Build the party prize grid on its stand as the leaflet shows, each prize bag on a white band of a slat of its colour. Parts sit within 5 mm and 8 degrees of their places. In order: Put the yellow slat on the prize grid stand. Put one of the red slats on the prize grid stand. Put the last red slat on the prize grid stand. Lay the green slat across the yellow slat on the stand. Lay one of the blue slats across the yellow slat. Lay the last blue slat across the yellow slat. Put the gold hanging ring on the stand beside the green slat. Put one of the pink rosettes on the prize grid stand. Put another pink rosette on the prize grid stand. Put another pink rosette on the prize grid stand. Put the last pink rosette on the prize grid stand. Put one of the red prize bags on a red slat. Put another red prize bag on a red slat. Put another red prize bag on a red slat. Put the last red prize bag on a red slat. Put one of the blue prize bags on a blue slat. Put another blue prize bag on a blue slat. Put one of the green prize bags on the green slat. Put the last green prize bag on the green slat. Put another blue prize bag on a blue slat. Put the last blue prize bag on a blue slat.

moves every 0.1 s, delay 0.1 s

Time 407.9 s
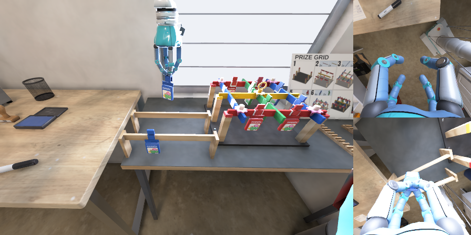C538 R497537359499600501522501402007t500490622i509500623m500510623r491500623e560463334 L402517252500600500582500557048t500531623i531500623m500469623r469500623e368454189 E468538

R556492521499530500500e542489495
R556491521499530500500
R555490521500530500500
R555491521500530499500
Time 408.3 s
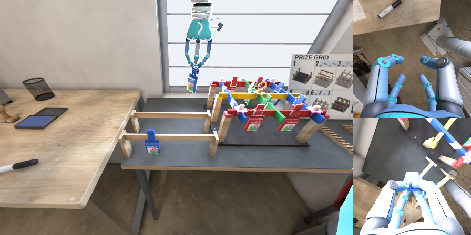C538 R521534369499600501476500403007t500490622i509500623m500510623r491500623e579459332 L402517252500600500582500557048t500531623i531500623m500469623r469500623e368454189 E468538

R555494521500529499500
R553505520500528500500
R546518518500525500500
R530529512500517500500
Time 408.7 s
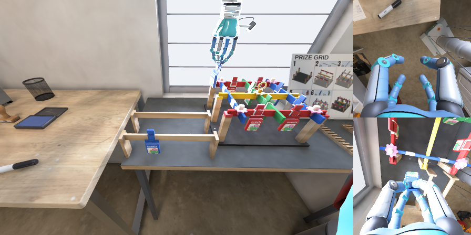C538 R544535378499600501438501422007t500490622i509500623m500510623r491500623e592458328 L402517252500600500582500557048t500531623i531500623m500469623r469500623e368454189 E468538

R514535506501508500500
R505530501
R501519500
R500509499
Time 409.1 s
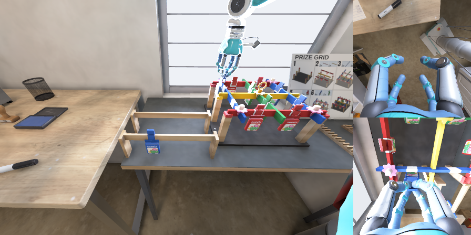C538 R551548380500600502429501429007t500490622i509500623m500510623r491500623e594464328 L402517252500600500582500557048t500531623i531500623m500469623r469500623e368454189 E468538

R500503499500500500500
hold
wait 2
R502499499
R504499499
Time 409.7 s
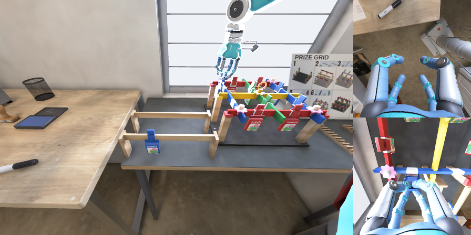C538 R550550380500600502429501429007t500490622i509500623m500510623r491500623e593465328 L402517252500600500582500557048t500531623i531500623m500469623r469500623e368454189 E468538

R505500499
R505501500
R506501500
R506501500500500499500
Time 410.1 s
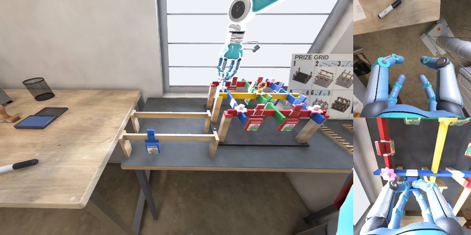C538 R552551380500600502429501429007t500490622i509500623m500510623r491500623e594466328 L402517252500600500582500557048t500531623i531500623m500469623r469500623e368454189 E468538

R505501499
R505502499
R504503499
R502504500
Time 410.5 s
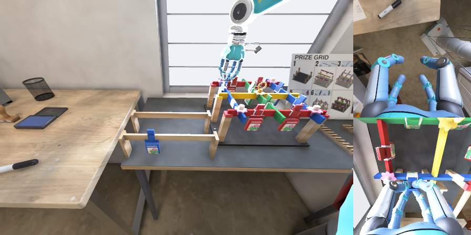C538 R554552380501600502429502429007t500490622i509500623m500510623r491500623e595466328 L402517252500600500582500557048t500531623i531500623m500469623r469500623e368454189 E468538

R501504500
R500504499
R500504499
R500505499
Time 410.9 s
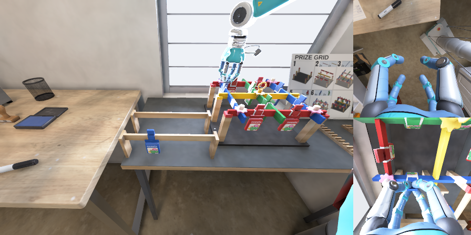C538 R555554380500600502429501429007t500490622i509500623m500510622r491500623e594467328 L402517252500600500582500557048t500531623i531500623m500469623r469500623e368454189 E468538

R500504500
R500504500
R500504500
R501503499
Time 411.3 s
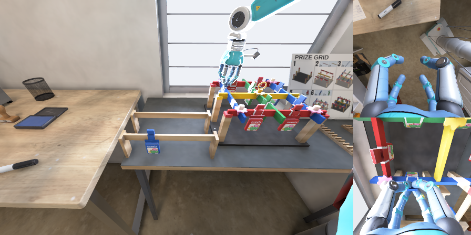C538 R555557380501600502429502429007t500490622i509500623m500510623r491500623e594469328 L402517252500600500582500557048t500531623i531500623m500469623r469500623e368454189 E468538

R501501499
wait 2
Rt500510494i482499489m499483489r519499488
R501502499t500504498i493500496m500493496r508500496
Rt500499500i501500500m500501500r499500500
R501501499t500498500i502500500m500502500r498500500
Rt500497500i503500500m500503500r497500500
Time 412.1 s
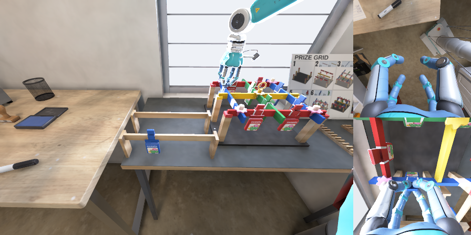C538 R555558381500600502429502429010t500489623i511500623m500512623r489500624e593469329 L402517252500600500582500557048t500531623i531500623m500469623r469500623e368454189 E468538

Rt500496500i504500500m500504500r496500500
R500500499t500490500i511500500m500510500r489500499
Ri512500500r487500500
Rt500495501m500506501
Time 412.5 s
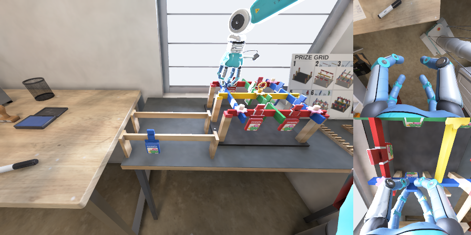C538 R555558380501600502429502429023t500481622i517500623m500518623r483500623e593469328 L402517252500600500582500557048t500531623i531500623m500469623r469500623e368454189 E468538

Ri503500500r497500500
hold
Rr502500500
R500497499t500495499i503500500m500504499r497500500
R500490499t500491499i508500500m500509499r492500500e500494500
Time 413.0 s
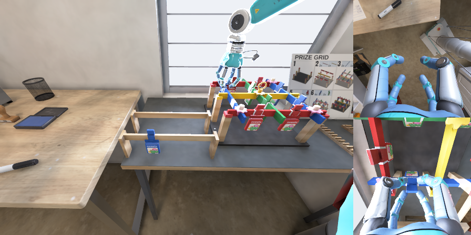C538 R555558380501600502429502429030t500478623i523500623m500522624r477500623e593469328 L402517252500600500582500557048t500531623i531500623m500469623r469500623e368454189 E468538

R501481500t500492500m500508500e502489499
R501470499e505483497
R498463497500499500500
R486469488499492500500t500499500
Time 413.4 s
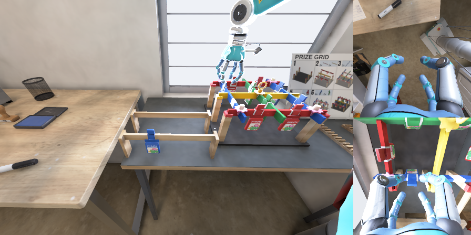C538 R555551380501600502429502429046t500470623i530500623m500530623r470500623e595464327 L402516252500600500582500557048t500531623i531500623m500469623r469500623e368454189 E468538

R473481478499484500500
R463496470500477500500
R459507465500474500500
R457511463499474500500
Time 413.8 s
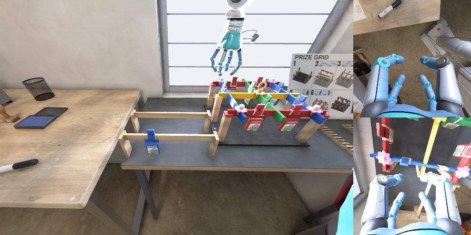C538 R544543372501600501446501416048t500469623i531500623m500530623r469500623e594460327 L402516252500600500582500557048t500531623i531500623m500469623r469500623e368454189 E468538

R456511464499474500500
R456511464500473500500
R457511464500473500500e469506509
R457511464500474500500
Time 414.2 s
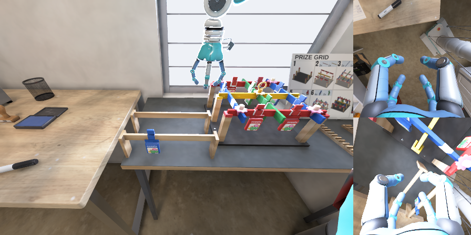C538 R525548357501600501483501401048t500469623i531500623m500530623r469500623e585463331 L402516252500600500582500557048t500531623i531500623m500469623r469500623e368454189 E468538

R457511464500474500500
R457511465499474500500
R457511464499473500500
R457511465500474501500
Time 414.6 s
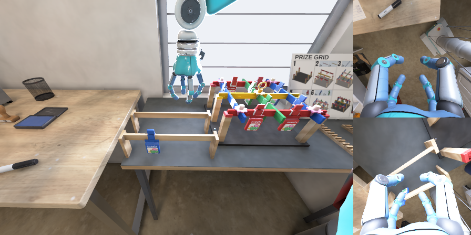C538 R505554342501600500523500403048t500469623i531500623m500530623r469500623e569467334 L402516252500600500582500557048t500531623i531500623m500469623r469500623e368454189 E468538

R458510466500475501500e458510498
R463509470500477501500e461510496
R469507474500481500500e466509494
R478505481500487500500e477507495
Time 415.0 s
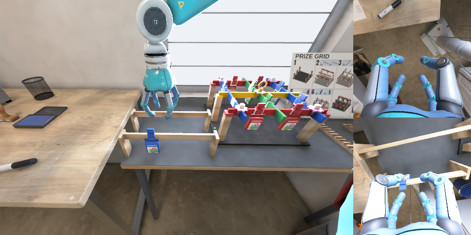C538 R487558327501600500558500418048t500469623i531500623m500530623r469500623e552470334 L402515252500600500582500557048t500531623i531500623m500469623r469500623e368453189 E468538

R486503488500491501500e484506496
R494503493e492504498
R497498498500498501500
hold
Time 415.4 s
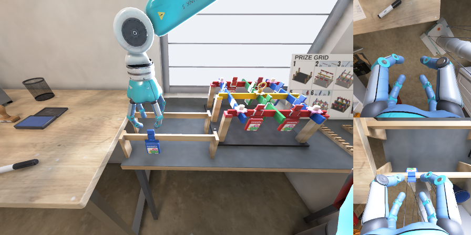C538 R480561322501600501569500428048t500469623i531500623m500530623r469500623e544474332 L402517252500600500582500557048t500531623i531500623m500469623r469500623e368454189 E468538

R501498499500500500500
hold
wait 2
R500501499t500505500i496500500m500495500r505500500
R501504498
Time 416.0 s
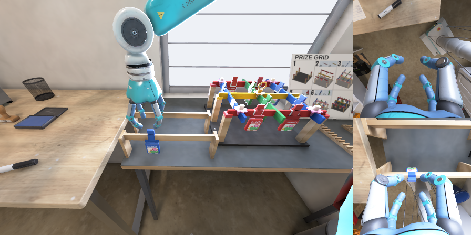C538 R480561322501600500570500428048t500469623i531500623m500530623r469500623e544474332 L402516252500600500582500557048t500531623i531500623m500469623r469500623e368454189 E468538

R501508498t500505500i496500500m500495500
R501510498499500501500t500505500i496500500m500495500r505500500
R501511498t500505500i496500500m500495500r505500500
R501511499t500505500i496500500m500495500r505500500
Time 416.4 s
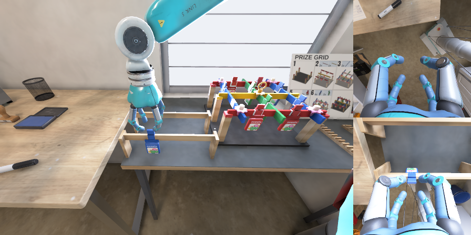C538 R480564321500600500570500428036t500475623i526500623m500525623r474500623e543476332 L402517252500600500582500557048t500531623i531500623m500469623r469500623e368454189 E468538

R500510499t500505500i496500500m500495500r505500500
R500508500t500505500i496500500m500495500r505500500
R501505500t500505500i496500500m500494500r505500500
R501503499t500505500i496500500m500494500r505500500
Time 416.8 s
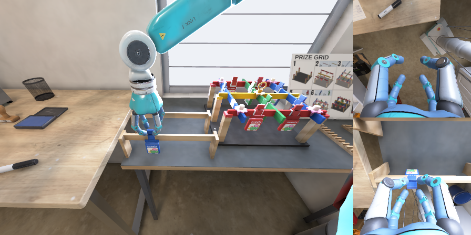C538 R480569321500600499570500428024t500482623i522500623m500519623r480500623e543479331 L402517252500600500582500557048t500531623i531500623m500469623r469500623e368454189 E468538

R500501499t500505500i495500500m500494500r505500500
R500500499t500505500i495500500m500494500r505500500
Rt500505500i495500500m500494499r505500500
Ri495500500m500494499r505500500
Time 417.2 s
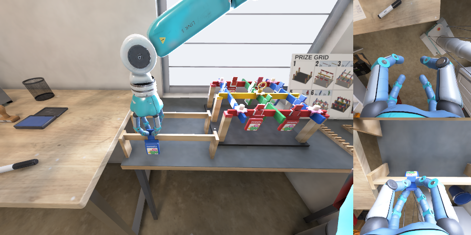C538 R480570321500600499570500428012t500488623i517500623m500513624r486500623e543480331 L402517252500600500582500557048t500531623i531500623m500469623r469500623e368454189 E468538

Rt500499500i495500500m500499499
Rt500499499i495500500r500500499
Rt500505498i496500498m500494497r506500497
Rt500512494i488500493m500485492r514500492
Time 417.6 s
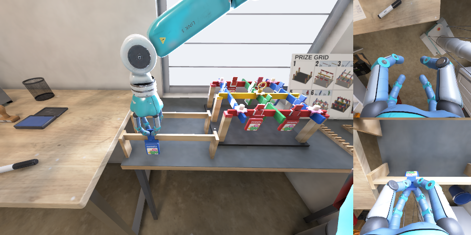C538 R480570321500600499570500428011t500488624i513500624m500512624r488500624e543480331 L402517252500600500582500557048t500531623i531500623m500469623r469500623e368454189 E468538

Rt500516491i481500487m500477486r522500487
Rt500517490i479500486m500476484r523500485
R500497499i480500487m500477485r522500486
R500492499
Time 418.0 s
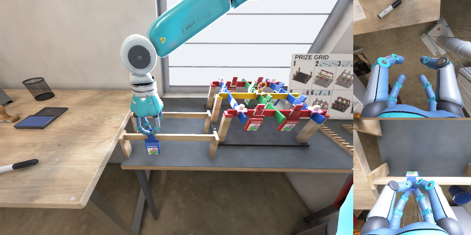C538 R480571321500600499570500428005t500490623i511500622m500509623r490500623e543480331 L402516252500600500582500557048t500531623i531500623m500469623r469500623e368454189 E468538

R501487499
R501484499
R501482499
R500476496
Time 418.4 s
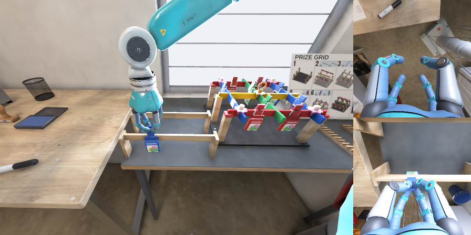C538 R480566321500600499570500428005t500491623i510500622m500509623r490500623e543478331 L402516252500600500582500557048t500531623i531500623m500469623r469500623e368454189 E468538

R500469493
R502458494
R506451499500502500500
R517459514500511500500
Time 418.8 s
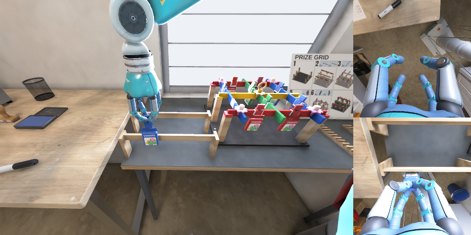C538 R480553319500600499570500428005t500491623i510500622m500509623r490500623e546470332 L402517252500600500582500557048t500531623i531500623m500469623r469500623e368454189 E468538

R530474531500520500500e536481504
R539487541500524500500e542488503
R542494543500526500500e542493501
R543496542499528500500
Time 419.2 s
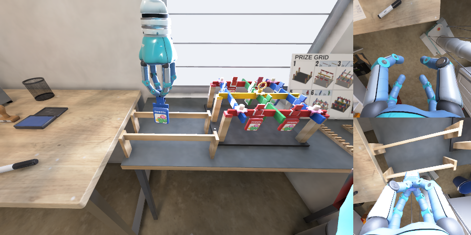C538 R491541330499600500550500413005t500491623i510500622m500509623r490500623e560461334 L402516252500600500582500557048t500531623i531500623m500469623r469500623e368454189 E468538

R545496540499529500500
R549496536500531499500
R552496530500534499500
R556495519500537500500
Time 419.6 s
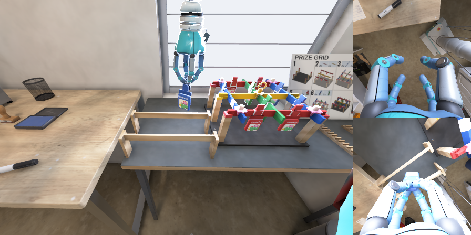C538 R511540348499600499508500400005t500491623i510500622m500509623r490500623e578459332 L402517252500600500582500557048t500531623i531500623m500469623r469500623e368454189 E468538

R559495508499539500500
R560495498499540500500
R556499492499538500500
R543512492499529500500
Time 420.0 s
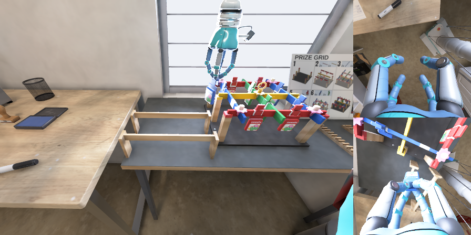C538 R537538352498600500452499412005t500491623i510500622m500509623r490500623e599456324 L402517252500600500582500557048t500531623i531500623m500469623r469500623e368454189 E468538

R528524494499519499500e513503492
R513525497500510499500e501504500
R503518499
R500510500500500500500
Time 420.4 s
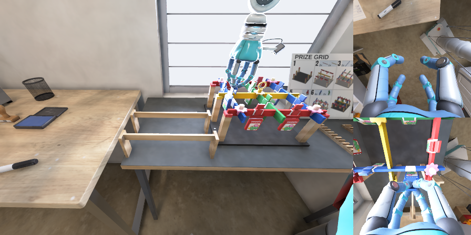C538 R550546350498600500427498432005t500491623i510500622m500509623r490500623e607456319 L402516252500600500582500557048t500531623i531500623m500469623r469500623e368454189 E468538

hold
R501500500
Rm499478486
hold
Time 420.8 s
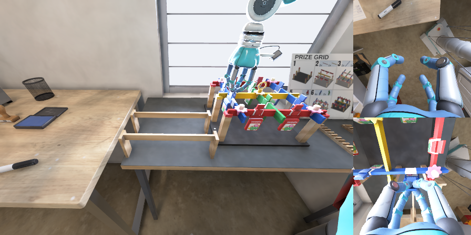C538 R550550350498600499426498432005t500491623i510500622m500509623r490500623e606457320 L402516252500600500582500557048t500531623i531500623m500469623r469500623e368454189 E468538

hold
R501499499
R503500499501500500500
R505501499501500499500
R505502500501500499500
R505502500501500499500
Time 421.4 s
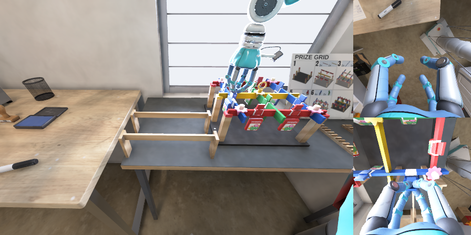C538 R551550350498600500427499432005t500491623i510500622m500509623r490500623e607457320 L402516252500600500582500557048t500531623i531500623m500469623r469500623e368454189 E468538

R505502500501500499500
R505502499501500499500
R504502499501500499500
R503503499
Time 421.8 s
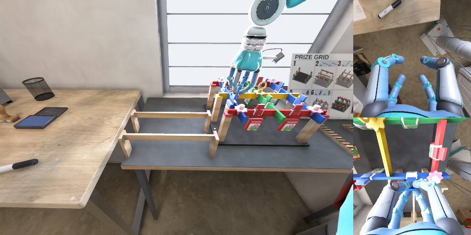C538 R553552350500600502427501432005t500491623i510500622m500509623r490500623e607458320 L402516252500600500582500557048t500531623i531500623m500469623r469500623e368454189 E468538

R502504499
R501505500
R500505500
R500505500
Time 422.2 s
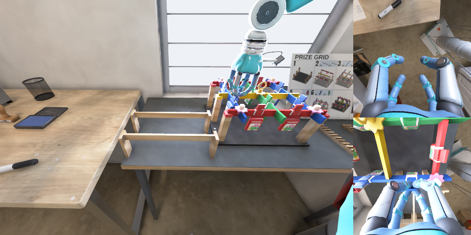C538 R554554350500600502427502432005t500491623i510500622m500509623r490500623e607459320 L402516252500600500582500557048t500531623i531500623m500469623r469500623e368454189 E468538

R500504500
R500504499m499478486
R500504499m499478486
R500505499m499478486r521500487
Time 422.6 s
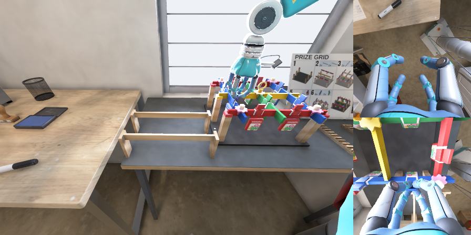C538 R554556350500600502427502432005t500491623i510500622m500509623r490500623e606460321 L402516252500600500582500557048t500531623i531500623m500469623r469500623e368454189 E468538

Rm499478486
R500499499m499478486
R501499500m499478486
Rm499478486
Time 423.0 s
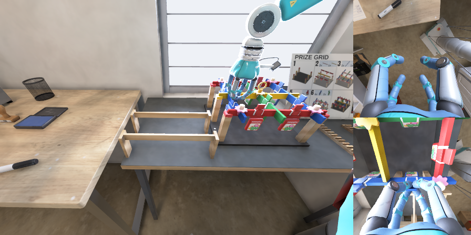C538 R554557350501600502427502432005t500491623i510500622m500509623r490500623e606460321 L402516252500600500582500557048t500531623i531500623m500469623r469500623e368454189 E468538

Rm498478486
Rm498478486
Rm498478486
Rt500514491i482500488m499480487r519500488
Rt500507496i491500495m499490495r509500495
R500500499t500499500i501500500m500501500r499500500
Rt500498500i502500500m500502500r498500500
Rt500497500i503500500m500503500r498500500
R500499500t500497500i503500500m500503500r497500500
Rt500490500i510500500m500511500r490500500
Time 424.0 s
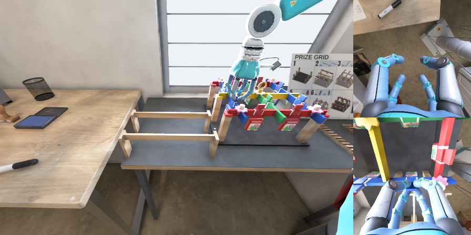C538 R554557350501600502427502432011t500487623i513500622m500512623r487500623e606460321 L402516252500600500582500557048t500531623i531500623m500469623r469500623e368454189 E468538

Rt500490500i511500501r489500500
Rt500493500i506500501r493500500
Rt500498500m500503500
hold
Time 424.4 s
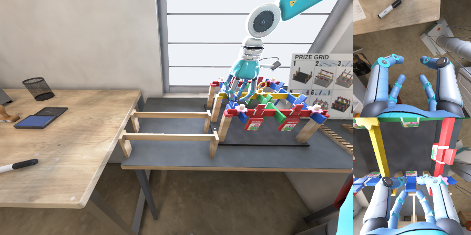C538 R554557350501600502427502432030t500478623i522500623m500522623r478500623e606460321 L402516252500600500582500557048t500531623i531500623m500469623r469500623e368454189 E468538

R501499499
Rt500499500i501500500m500502500r498500500
R501492499t500490500i510500500m500510500r490500500
R500482499t500482500i518500500m500518500r482500500
R500470499500503500500t500476500i525500500m500524500r476500500
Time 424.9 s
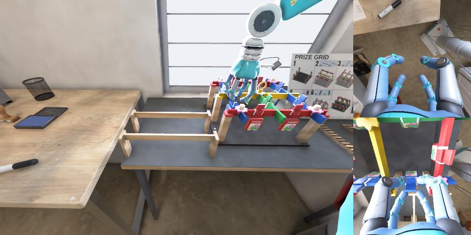C538 R554556350501600502427502432036t500475623i524500623m500524623r476500623e606460321 L402516252500600500582500557048t500531623i531500623m500469623r469500623e368454189 E468538

R500459499500506500500t500481500i520500500m500520500r480500500
R500452499500512500500
R500449500499518500500
R500450500499520500500
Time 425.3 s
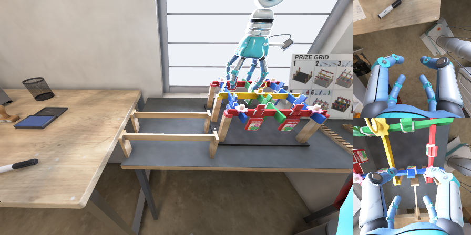C538 R554540350501600502420502440083t500451624i548500624m500547624r452500623e610454316 L402516252500600500582500557048t500531623i531500623m500469623r469500623e368454189 E468538

R501453499499519500500
R501463499499515500500
R500474499499511501500
R500485500499506500500
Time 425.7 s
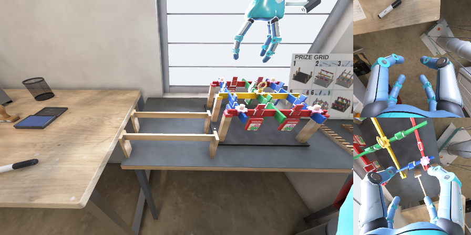C538 R554521350501600501407501464086t500450623i549500624m500549623r450500623e614449312 L402516252500600500582500557048t500531623i531500623m500469623r469500623e368454189 E468538

R501493500499503500500
R500497500500501500500
hold
hold
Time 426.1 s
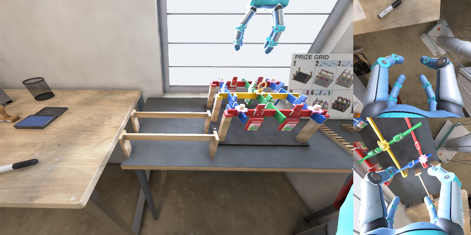C538 R554517350500600500405500470086t500450623i549500624m500549623r450500623e614448311 L402516252500600500582500557048t500531623i531500623m500469623r469500623e368454189 E468538

hold
hold
hold
hold
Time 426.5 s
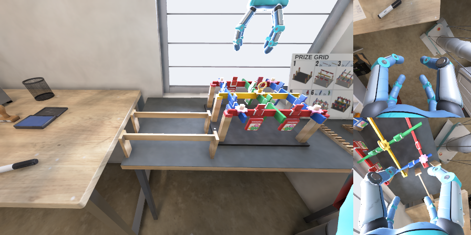C538 R554517350500600500405500470086t500450623i549500624m500549623r450500623e614448311 L402516252500600500582500557048t500531623i531500623m500469623r469500623e368454189 E468538

hold
hold
hold
hold
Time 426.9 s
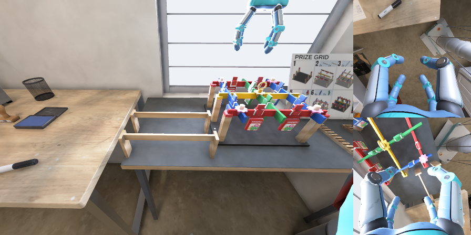C538 R554517350500600500405500470086t500450623i549500624m500549623r450500623e614448311 L402516252500600500582500557048t500531623i531500623m500469623r469500623e368454189 E468538

done
